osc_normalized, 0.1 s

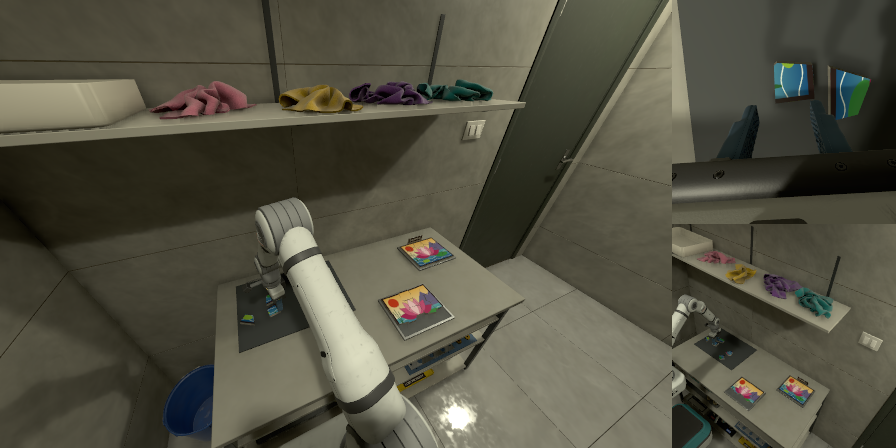R 619 112 61, 0 0 -100, 97 23 0, 49. Base. Camera 6 116 824, 76 -32 -56, -39 -92 0

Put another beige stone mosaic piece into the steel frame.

[0.015, 0.027, -0.002, -0.006, -0.001, 0.019, 0.12, 0.000, 0.000, 0.000]
